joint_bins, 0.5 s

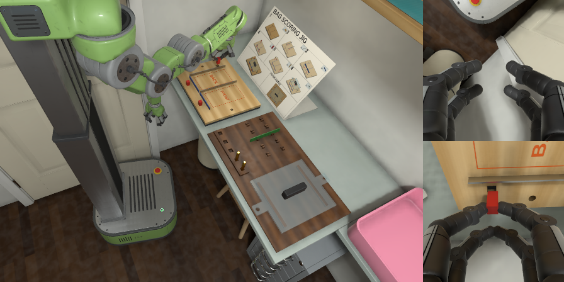R joints -43 40 31 22 50 -100 -121, 482 294 962, -10 35 -93, -97 -25 1, 8, tips 18 -12 146, 18 11 145, -18 5 145, -18 -5 145. L joints 6 -38 18 73 153 63 131, 169 242 600, -2 13 -99, -84 53 9, 29, tips 18 23 147, 18 -22 147, -18 -22 147, -18 23 147. Torso joints 780. Base. Camera 166 -769 1817, 18 55 -81, 98 -20 8

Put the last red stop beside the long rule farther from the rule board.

127 134 117 126 124 137 123 0 128 128 128 128 128 128 128 128 128 128 128 128 129 128 128 128 128 128 127 59 128 128 128 128 128 128 128 128 128 128 128 128 128 128 128 128
